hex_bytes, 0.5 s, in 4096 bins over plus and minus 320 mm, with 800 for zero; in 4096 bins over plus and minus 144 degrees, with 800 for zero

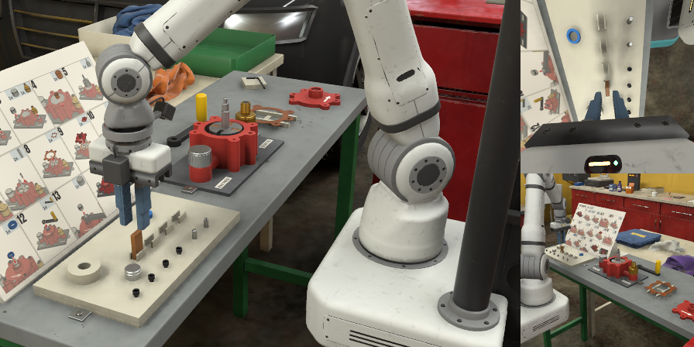R -182 489 840, 0 100 0, 92 0 -40, 20. Camera 558, 1 44 90, 100 -1 0

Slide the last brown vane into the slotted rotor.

802803870800800800D1F
